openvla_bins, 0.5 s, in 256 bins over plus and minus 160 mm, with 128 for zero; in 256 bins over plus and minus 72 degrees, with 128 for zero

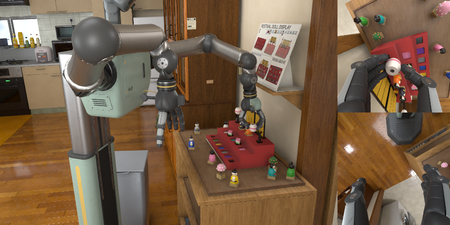R -1 68 967, 4 95 30, 36 -30 89, 126, tips 0 -75 145, 23 74 147, 0 74 147, -23 74 147. L 402 63 1419, 18 92 35, -96 8 28, 30, tips 0 23 144, 23 -21 146, 0 -25 146, -23 -21 146. Base. Camera 727, -4 -95 -30

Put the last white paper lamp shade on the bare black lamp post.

128 128 128 128 128 128 255 128 128 128 128 128 128 128 128 128 128 128 128 154 116 144 126 119 125 31 128 128 128 128 128 128 128 128 128 128 128 128 128 128 128
